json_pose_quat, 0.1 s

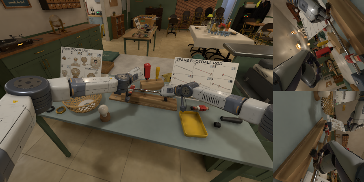R 747 -177 80, 63 -14 -77, 21 98 0, 12, tips 15 27 124, 15 65 125, 7 44 70, -10 40 63, -21 40 57. L 794 48 215, 90 29 -31, -32 95 -5, 0, tips 17 -35 106, 19 -54 108, 7 -44 66, -10 -42 59, -22 -41 53. Base. Head 2 38. Camera 137 4 596, 79 3 -62, 4 -100 0
{"right": {"position": [0.747, -0.177, 0.080], "rotation": [0.340, 0.099, 0.935, -0.037], "gripper": 0.012, "thumb": [0.015, 0.027, 0.124], "index": [0.015, 0.065, 0.125], "middle": [0.007, 0.044, 0.070], "ring": [-0.010, 0.040, 0.063], "little": [-0.021, 0.040, 0.057]}, "left": {"position": [0.794, 0.048, 0.215], "rotation": [0.581, -0.144, 0.798, 0.075], "gripper": 0.000, "thumb": [0.017, -0.035, 0.106], "index": [0.019, -0.054, 0.108], "middle": [0.007, -0.044, 0.066], "ring": [-0.010, -0.042, 0.059], "little": [-0.022, -0.041, 0.053]}, "base": [0.000, 0.000, 0.000], "head": [0.035, 0.665]}

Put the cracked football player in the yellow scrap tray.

{"right": {"position": [0.739, -0.217, 0.080], "rotation": [0.340, 0.099, 0.935, -0.036], "gripper": 0.000, "thumb": [0.016, 0.045, 0.119], "index": [0.018, 0.047, 0.119], "middle": [0.007, 0.044, 0.068], "ring": [-0.010, 0.040, 0.061], "little": [-0.020, 0.041, 0.055]}, "left": {"thumb": [0.017, -0.039, 0.105], "index": [0.019, -0.049, 0.105], "little": [-0.021, -0.040, 0.053]}}
